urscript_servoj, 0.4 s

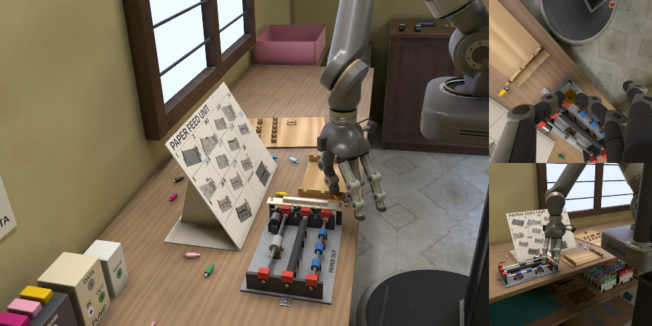R joints -7 33 49 129 -53 41 -65, 320 316 102, -1 1 -100, -78 63 2, 20, tips 0 -23 176, 30 101 173, 0 21 178, -30 100 173. Torso joints 782. Base. Camera 146 1275 686, 35 -81 -46, -93 -37 -6
servoj([-0.1157, 0.5767, 0.8529, 2.2466, -0.9244, 0.7242, -1.1361])
rq_move(222)
set_thumb([0.000, -0.023, 0.176])
set_index([0.030, 0.101, 0.173])
set_middle([0.000, 0.021, 0.178])
set_ring([-0.030, 0.100, 0.173])
set_torso([0.782])
set_base([0.000, 0.000, 0.0000])

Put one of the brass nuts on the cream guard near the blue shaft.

servoj([-0.1423, 0.5871, 0.8253, 2.2500, -0.9509, 0.7061, -1.1087])
rq_move(247)
set_thumb([0.000, -0.017, 0.174])
set_middle([0.000, 0.013, 0.176])
